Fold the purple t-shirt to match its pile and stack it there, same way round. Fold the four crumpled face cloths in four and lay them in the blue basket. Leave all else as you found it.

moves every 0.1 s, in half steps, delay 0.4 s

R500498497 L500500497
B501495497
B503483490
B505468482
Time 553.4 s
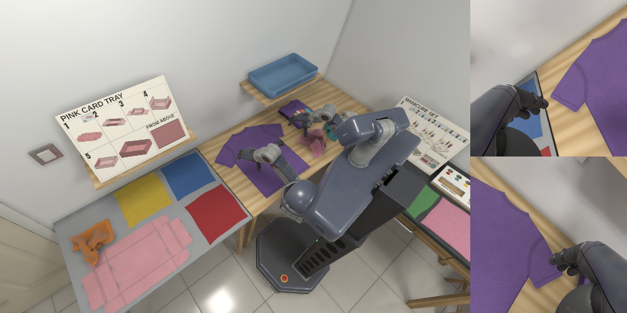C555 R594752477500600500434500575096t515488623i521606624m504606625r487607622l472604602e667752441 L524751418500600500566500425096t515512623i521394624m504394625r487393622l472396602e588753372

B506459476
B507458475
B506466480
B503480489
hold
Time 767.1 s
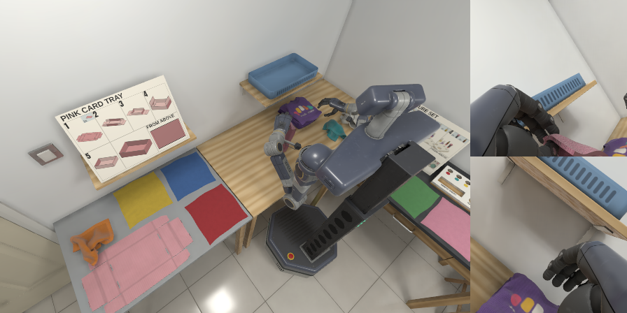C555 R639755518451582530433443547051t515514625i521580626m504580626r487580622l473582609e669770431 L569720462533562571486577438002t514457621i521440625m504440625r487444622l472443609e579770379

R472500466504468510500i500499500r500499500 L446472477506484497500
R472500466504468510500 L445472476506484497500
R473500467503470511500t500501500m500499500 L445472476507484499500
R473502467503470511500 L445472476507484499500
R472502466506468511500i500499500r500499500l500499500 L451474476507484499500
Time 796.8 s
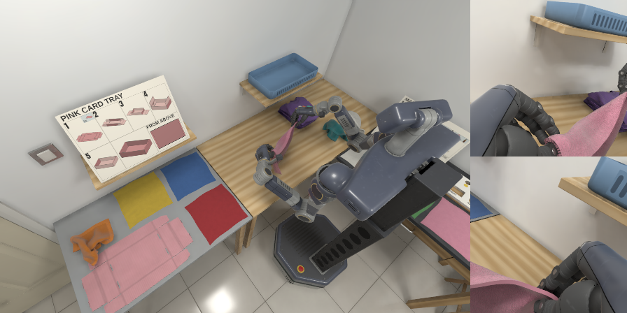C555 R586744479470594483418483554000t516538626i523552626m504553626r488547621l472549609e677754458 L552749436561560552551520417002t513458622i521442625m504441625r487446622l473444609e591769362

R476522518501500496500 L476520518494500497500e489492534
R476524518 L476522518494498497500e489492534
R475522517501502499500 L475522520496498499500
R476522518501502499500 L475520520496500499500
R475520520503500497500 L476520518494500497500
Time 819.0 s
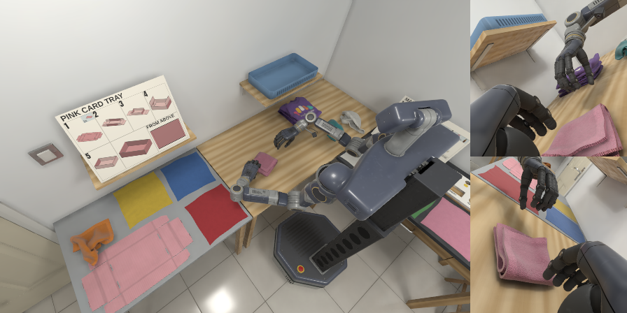C555 R575788472471594483417466455053t515513624i521580625m504581625r487581622l473584609e673757453 L536784427531576557472565429033t515477624i521429625m504429625r487428621l472427609e584768369

R467506482503482500500r500501500 L510478479494470494500
R472504483503484500500 L510476479493470496500
R476502487501488499500 L511476480493472496500
R487502493501492499500 L508486489497482497500
hold
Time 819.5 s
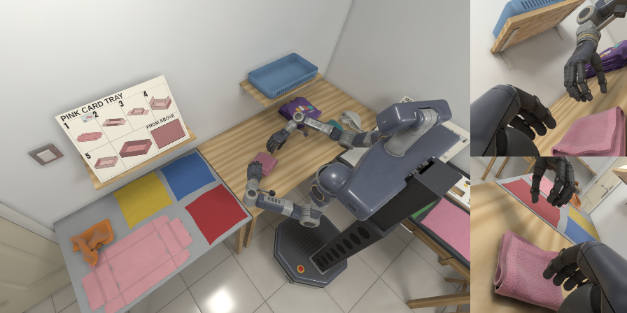C555 R565790467476595480427468439054t515512624i521581625m504582625r487582622l473585609e661751459 L538778422517579559497560420034t515478624i521428625m504429625r487428621l472426609e596770350

Le497498494
hold
L501498499
hold
hold
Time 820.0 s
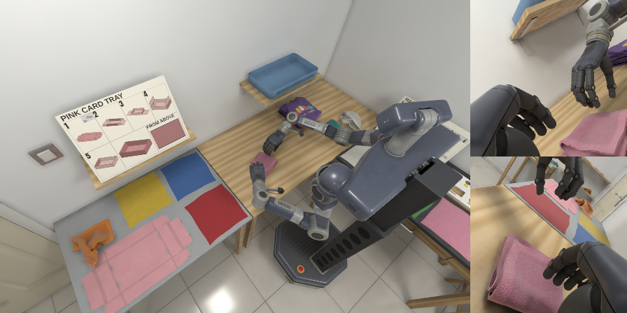C555 R561791466478595479431470434054t515512624i521581625m504582625r487583622l473585609e655747461 L539775420511581558510557419034t515478624i521428625m504429625r487428621l472426609e601768339

hold
R503498500
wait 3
R500506497
R497514494500498500500
R496518493501496499500
R494520494501494499500
R496522493500494500500
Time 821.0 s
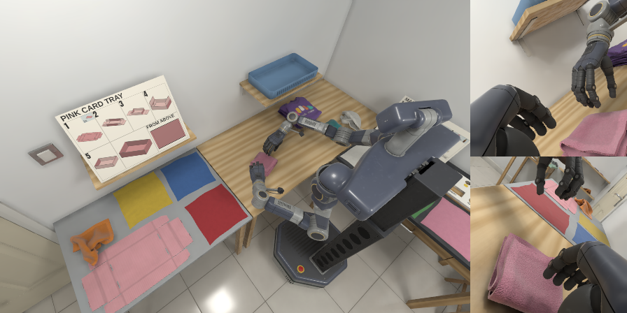C555 R562791466478595479431470434054t515512624i521581625m504582625r487583622l473585609e655748460 L539774419511581558509557419034t515478624i521428625m504429625r487428621l472426609e601768339

R494522492500494500500
R496518493503496500500
R497514494501496501500t500501500r500498500l500498500
R499508496499498501500t500506500i499497500m500499500
R499502496496500504500t500504500m500497500r500497500
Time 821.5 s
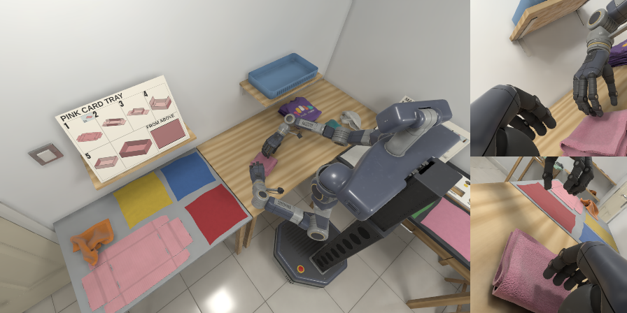C555 R560797464480595478435470431054t515512624i521581625m504582625r487583622l473585609e651746460 L539774419511581558509557419034t515478624i521428625m504429625r487428621l472426609e601768339

R499502496494500506500i500498500m500499500r500494500l500495500
R499500496494500506500t501508500i500496500m500497500r500494500l500494500
R499502493494500506500t501513498i500493499m500496499r500495500l500494500
R499502493492500506500r500497500
R499498496493500507500t501512497i500492499m500494499r500496500l500496500
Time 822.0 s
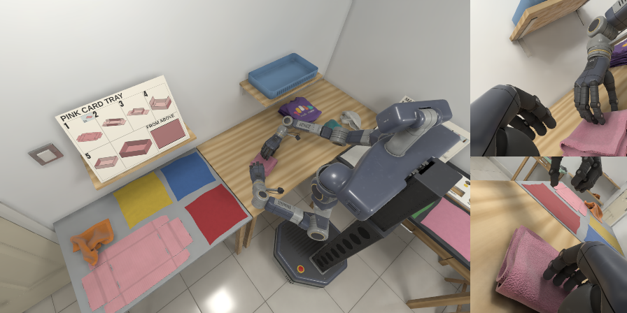C555 R559799463478595477436468430049t515516624i521579625m504580625r487580622l473582609e649746459 L539774419511581558509557419034t515478624i521428625m504429625r487428621l472426609e601768339

R499498496493500507500t500510498i500493499m500494500r500495500l500496500
R500500494494500506500t500509499i500493500m500494500r500495500l500495500
R500498497494500506500t500507499i500494499m500495500r500496500l500496500
R500498497t500506499i500494499m500496499r500496500l500495500
R499496496499500501500t501506499i500494499m500495500r500495500l500495500
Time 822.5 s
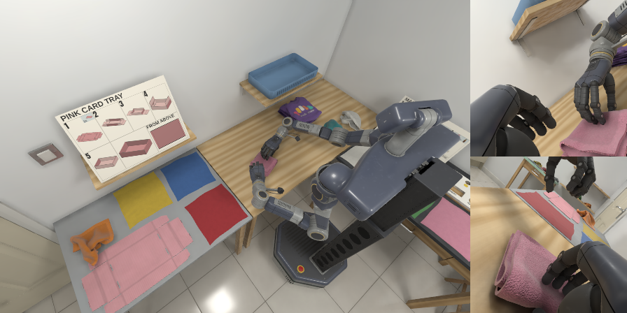C555 R558799462473591470439459432024t516532621i521569624m504573624r487572622l473574609e647746458 L539774419511581558509557419034t515478624i521428625m504429625r487428621l472426609e601768339

hold
R500496494t501505499i500495499m500496500r500496500l500497500
Ri500495499r500497500l500497500
Rt500501500i500497500r500497500l500497500
Rt500499501i500498500m500499500r500497500
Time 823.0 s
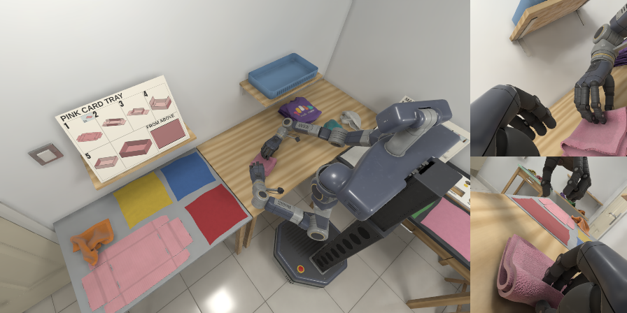C555 R557799461470590467440456434012t516538621i521564624m504567624r487566622l473567610e647746458 L539774419511581558509557419034t515478624i521428625m504429625r487428621l472426609e601768339

Rt500497501i500499500l500498500
Rt500496501
Ri500500501
Rt500497501m500500501r500499500l500499500
Rt500497501i500501500
hold
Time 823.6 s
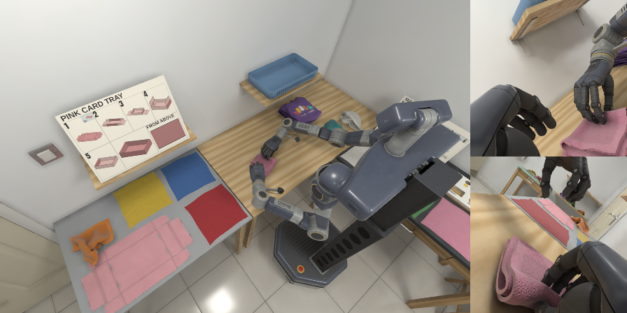C555 R557799461470590467440456434014t515535623i521563625m504564624r487561622l472562610e647746457 L539774419511581558509557419034t515478624i521428625m504429625r487428621l472426609e601768339

Rr500498500l500499500
hold
Rt501505499i500497500m500498499
Rt501511497i500494499m500497499
Rt502516495i499492498m501496498
Ri499493498
R506490500499500501500i499493498m500496499
R511478503496502504500l500499500e520504508
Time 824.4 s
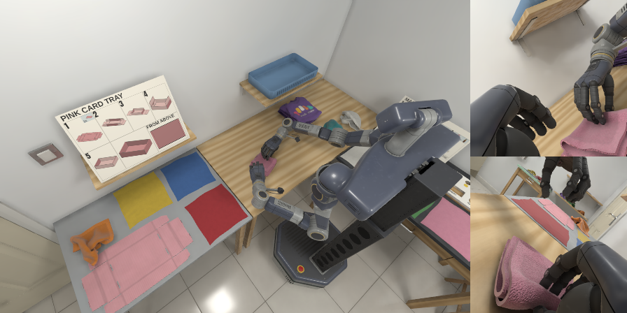C555 R557799461470590467440456434015t515533623i521563625m504564625r487559622l472561609e647746457 L539774419511581558509557419034t515478624i521428625m504429625r487428621l472426609e601768339

R513470504494504506500
R514470503494504506500t501510497r500499500
R514470503493502507500i500493498
R516470504493502507500
R518464507493504507500t502510497i500492498m501496499r500499500l500499500
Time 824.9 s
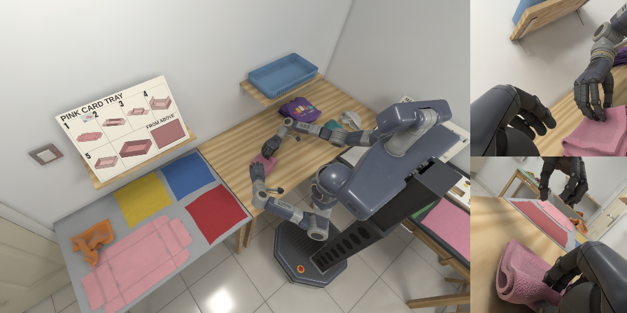C555 R558795461467588466440453436008t515538622i520561625m504561624r487559622l472560609e651747458 L539774419511581558509557419034t515478624i521428625m504429625r487428621l472426609e601768339

R528456511493506507500
R535450516494506506500r500498500
R537450514494504506500t501511496i500491497m500495498l500499500
R537452514493504507500
R537452514493506507500 L501500499
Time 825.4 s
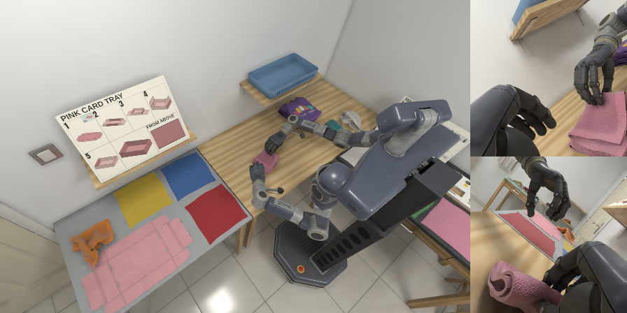C555 R562785463461584462441445441007t515539622i521561625m504561625r487558622l472559609e658751458 L539774419511581558509557419034t515478624i521428625m504429625r487428621l472426609e601768339

R534450514493506507500
R534452514493504507500
R535452516493504507500e525502503
R537452514493506507500
R527464510
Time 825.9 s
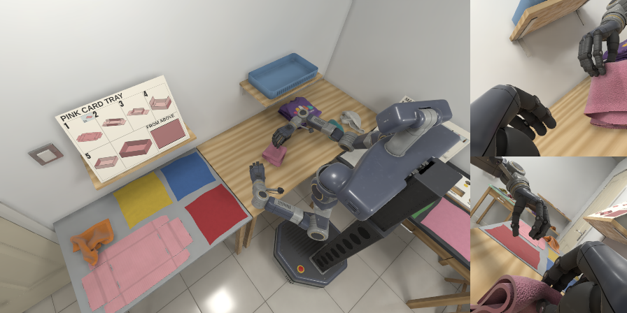C555 R571773467454579460441439447007t515539622i522561625m504561625r487556622l472558609e667754456 L539774419511581558509557419034t515478624i521428625m504429625r487428621l472426609e601768339

R511484503
hold
hold
hold
hold
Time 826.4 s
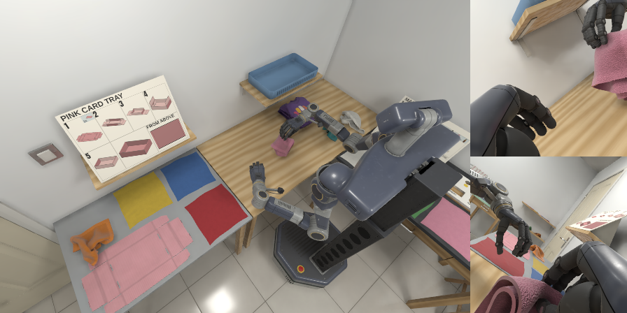C555 R579762471448575458443433452007t515540622i522561625m504561625r487556622l472558609e672755456 L539774419511581558509557419034t515478624i521428625m504429625r487428621l472426609e601768339

hold
hold
hold
hold
hold
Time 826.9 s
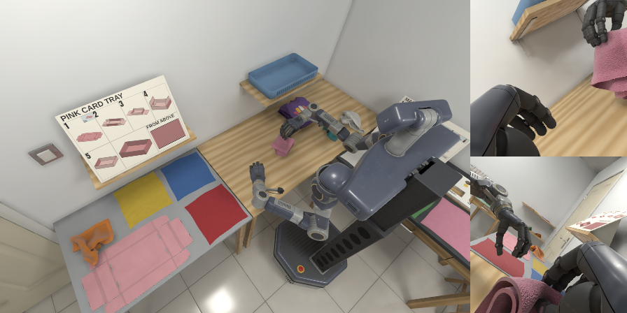C555 R579762470449575458443434452007t515540622i522561625m504561625r487556622l472558609e671755456 L539774419511581558509557419034t515478624i521428625m504429625r487428621l472426609e601768339

hold
hold
hold
hold
hold
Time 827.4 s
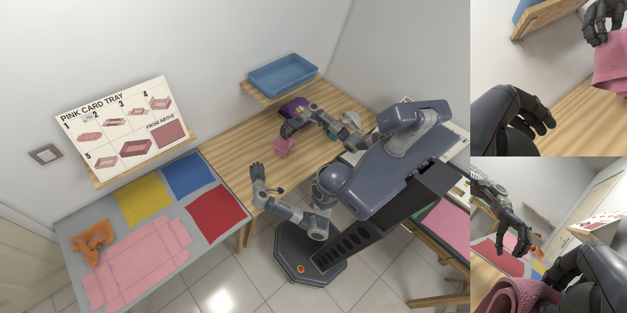C555 R579762470449575458443434452007t515540622i522561625m504561625r487556622l472558609e671755456 L539775419511581558509557419034t515478624i521428625m504429625r487428621l472426609e601768339

hold
hold
hold
hold
hold
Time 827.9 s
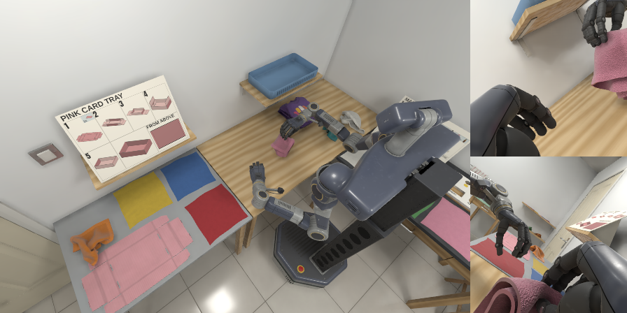C555 R579762470449575458443434452007t515540622i522561625m504561625r487556622l472558609e671755456 L539775419511581558509557419034t515478624i521428625m504429625r487428621l472426609e601768339

hold
hold
hold
hold
hold
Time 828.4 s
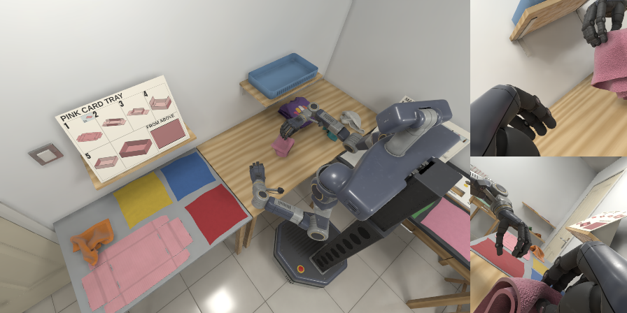C555 R579762470449575458443434452007t515540622i522561625m504561625r487556622l472558609e671755456 L539775419511581558509557419034t515478624i521428625m504429625r487428621l472426609e601768339

hold
hold
hold
hold
hold
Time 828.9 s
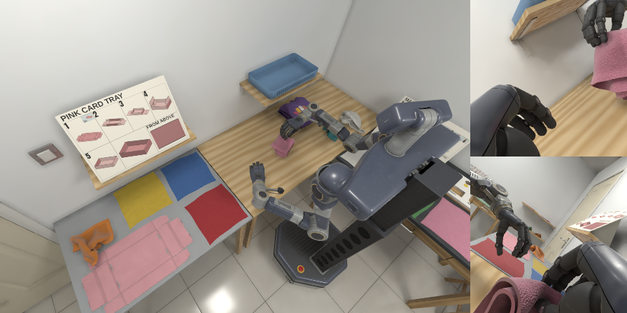C555 R579762470449575458443434452007t515540622i522561625m504561625r487556622l472558609e671755456 L539775419511581558509557419034t515478624i521428625m504429625r487428621l472426609e601768339

hold
hold
hold
hold
hold
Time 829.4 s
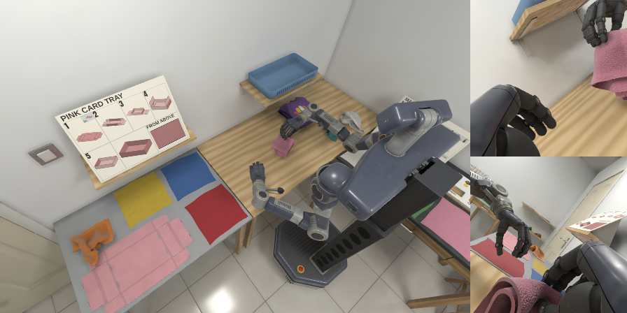C555 R579762470449575458443434452007t515540622i522561625m504561625r487556622l472558609e671755456 L539775419511581558509557419034t515478624i521428625m504429625r487428621l472426609e601768339

R501468504499502501500
R501436510497506503500
R500422511499506504500
R500424511499506504500
R500426511497506503500
R500426511497506503500e499478524
R499426510497506503500e497476525
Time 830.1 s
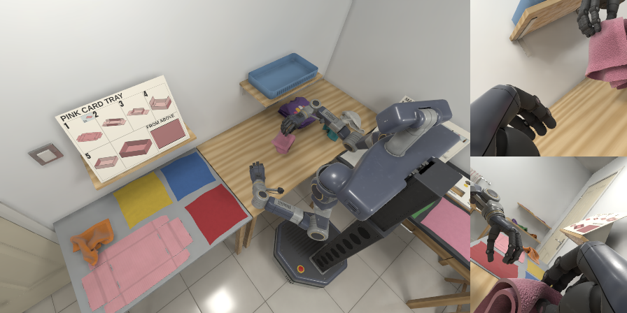C555 R578751472446573458442432455007t515540622i522561625m504561625r487556622l472558609e671754458 L539775419511581558509557419034t515478624i521428625m504429625r487428621l472426609e601768339

R499424513499506504500e494476525
R497422514499504504500e490470530
R494418517499504501500
R494416520499504501500
R494418520499506501500
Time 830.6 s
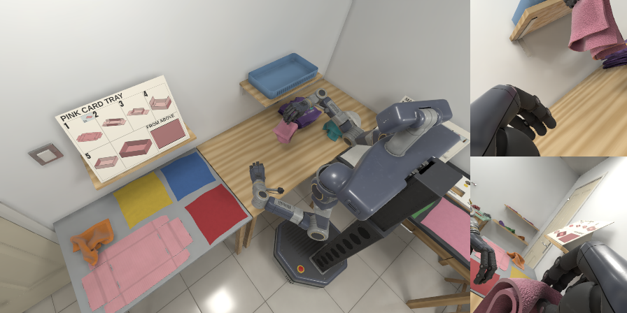C555 R578731476442571460442430459007t515540622i522561625m504561625r487556622l472558609e670748464 L539775420511581558509557419034t515478624i521428625m504429625r487428621l472426609e601768339

R494418520499506501500
R494418520500504503500
R494416520500504503500
R496424518499504501500e490446527
R499452510
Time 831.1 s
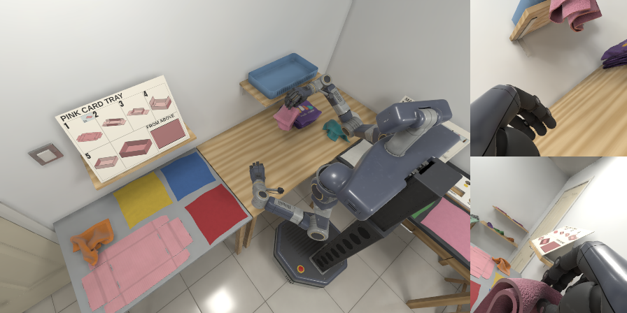C555 R576706483440570462441429463007t515540622i522561625m504561625r487556622l472558609e666737473 L539774420511581558509557419034t515478624i521428625m504429625r487428621l472426609e601768339

R500484503500502500500
hold
hold
hold
hold
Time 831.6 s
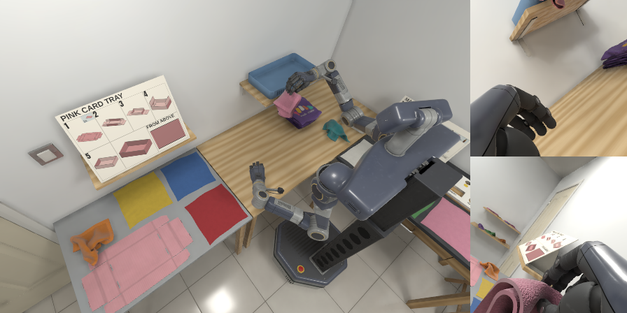C555 R574694486438570463440428464007t514540622i522561625m504561625r487556622l472558609e664726479 L539775419511581558509557419034t515478624i521428625m504429625r487428621l472426609e601768339

R503496497 L501496499
R503486497e500488500 L501486499e499490501
R503472497e500472500 L501472499e499474501
R501458499e500460500 L501460499e499462501
R501448499e497452503 L500450497e497460506
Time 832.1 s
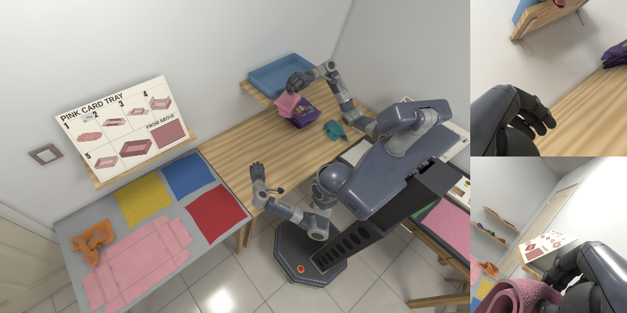C555 R574694486438570463440428465007t514540622i522561625m504561625r487556622l472558609e664726479 L539774420511581558509557419034t515478624i521428625m504429625r487428621l472426609e601768339

R500450497e496454501 L501450499e499460507
R501454496e497456500 L501454499e499460504
R503458497e500460500 L501456499e499460501
R501458499e500460500 L501458499e499460501
R501458499e500460500 L501460499e500460503
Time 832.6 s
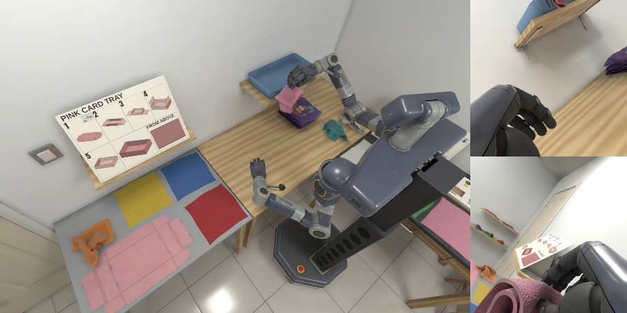C555 R574681486438570463440428464007t514540622i522561625m504561625r487556622l472558609e663716479 L539762419511581558510557419034t515478624i521428625m504429625r487428621l472426609e600758340

R501458499e500460500 L501460499e500460503
R503460497e500462500 L501460499e499460501
R503460497e499460499 L501460499e499460501
R501464499e500464497 L501464499e500458500
R500476497e501472496 L501476499e500462497
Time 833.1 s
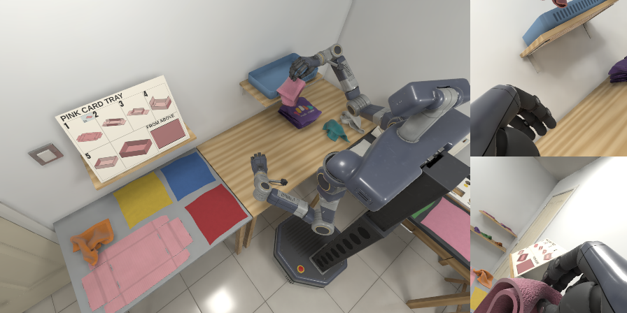C555 R574671486438570463440428465007t514540622i522561625m504561625r487556622l472558609e663704479 L539752419511581558509557419034t515478624i521428625m504429625r487428621l472426609e600747340

R500490497
hold
hold
L500496497
hold
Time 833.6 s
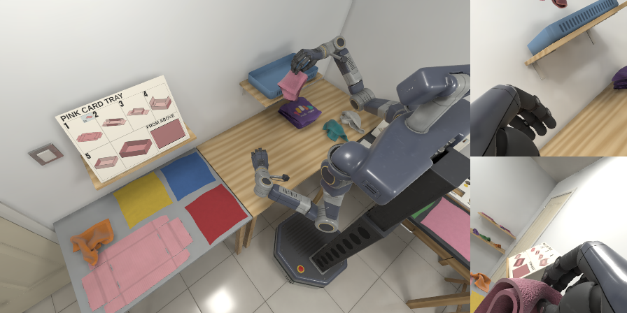C555 R574664486438570463440428464007t514540622i522561625m504561625r487556622l472558609e664696479 L539745420511581558509557419034t515478624i521428625m504429625r487428621l472426609e601738339

B501500500
B507500500
B518500500
B529500500
R494504508 B539500500
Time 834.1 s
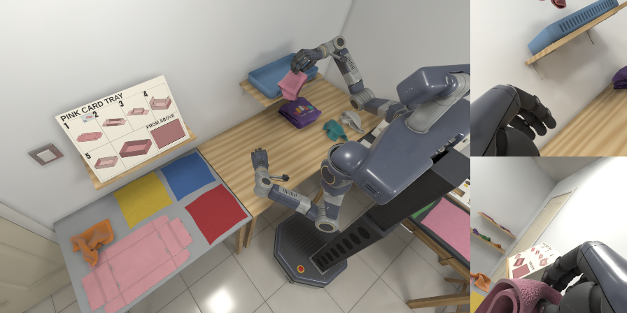C555 R574664486438570463440428464007t514540622i522561625m504561625r487556622l472558609e664696479 L539744419511581558509557419034t515478624i521428625m504429625r487428621l472426609e601738339

B546500500
B549500500
B549500500
B547500500
B542500500
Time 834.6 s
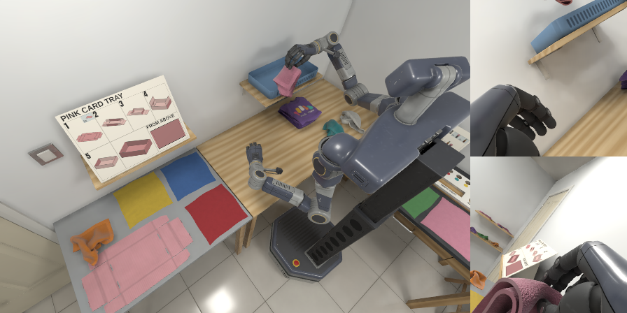C555 R563664503438570463440428465007t514540622i522561625m504561625r487556622l472558609e654696493 L528745436511581558510557419034t515478624i521428625m504429625r487428621l472426609e591738353

B534500500
L504498496 B525500500
B513500500
hold
hold
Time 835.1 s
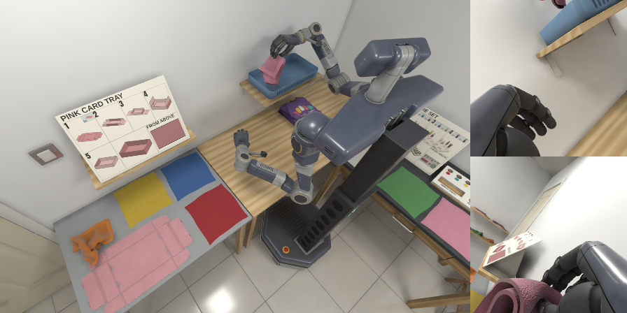C555 R550664522438570463440428465007t514540622i522561625m504561625r487556622l472558609e641696513 L515745455511581558510557419034t515478624i521428625m504429625r487428621l472426609e578738373

hold
hold
hold
hold
hold
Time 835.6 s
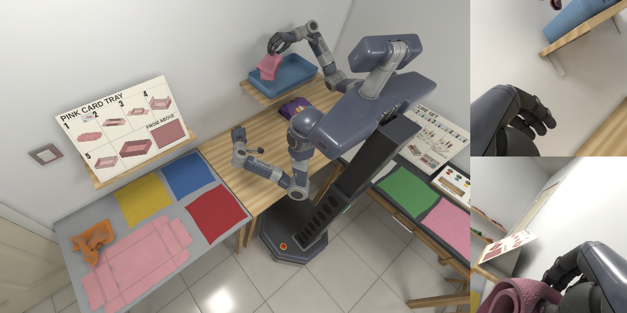C555 R550663522438570464440428464007t514540622i522561625m504561625r487556622l472558609e639697515 L515744455511580558509558419034t515478624i521428625m504429625r487428621l472426609e576738375

hold
hold
hold
hold
hold
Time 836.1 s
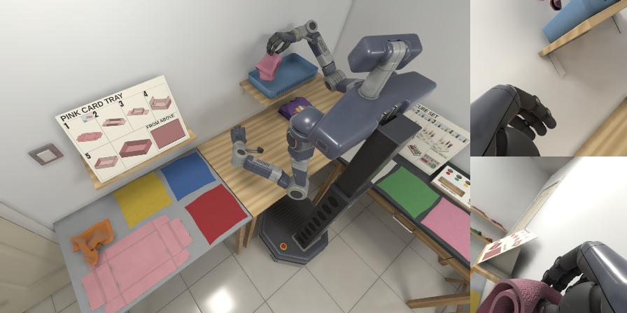C555 R549664523438570463440428464007t514540622i522561625m504561625r487556622l472558609e639696515 L514745456511581558509557419034t515478624i521428625m504429625r487428621l472426609e576738376

hold
hold
hold
hold
hold
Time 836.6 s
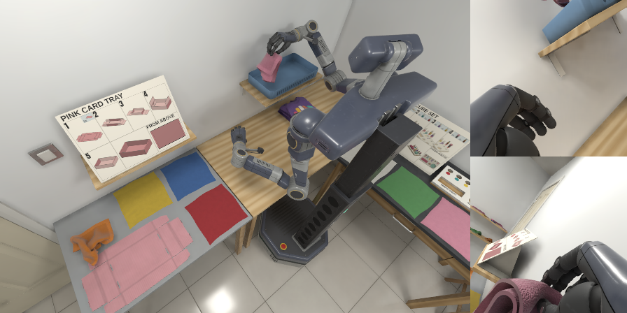C555 R549664523438570463440428465007t514540622i522561625m504561625r487556622l472558609e639696515 L514745456511581558509557419034t515478624i521428625m504429625r487428621l472426609e576738376

hold
hold
hold
hold
hold
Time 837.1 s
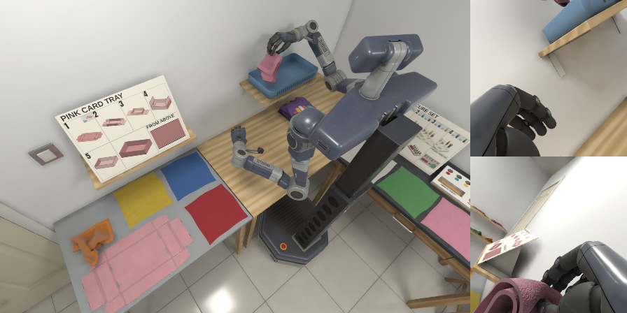C555 R550664523438570463440428464007t514540622i522561625m504561625r487556622l472558609e639696515 L514744456511581558509557419034t515478624i521428625m504429625r487428621l472426609e576738376

hold
hold
hold
R501516499
R500534500
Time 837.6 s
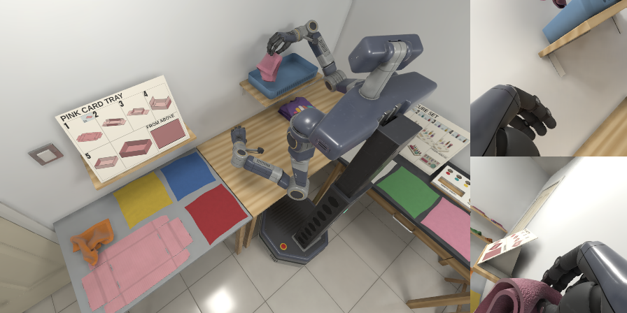C555 R550664523438570463440428464007t514540622i522561625m504561625r487556622l472558609e639696515 L514744456511581558509557419034t515478624i521428625m504429625r487428621l472426609e576738376

R500540500
R499540499
R499540499
R500540500
R499538501
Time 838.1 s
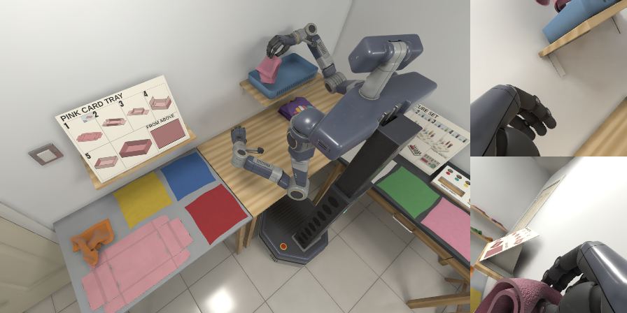C555 R549671523438569463440428465007t514540622i522561625m504561625r487556622l472558609e639700514 L514744456511581558509557419034t515478624i521428625m504429625r487428621l472426609e576738376

R500538500
R507528504503500497500
R514518508504500493500
R518512510506500492500
R518514510506500492500
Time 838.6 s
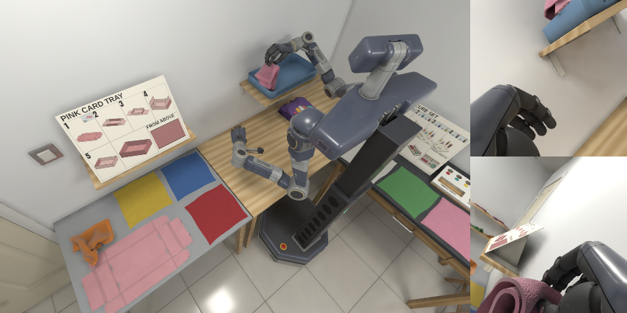C555 R549681524438569463440428465007t514540622i522561625m504561625r487556622l472558609e640706510 L514744456511581558509557419034t515478624i521428625m504429625r487428621l472426609e576738376

R520518511506500492500
R521522513506500492500i499491497e516492507
R523522514506500492500
R524524516504500490500
R524526516504500490500
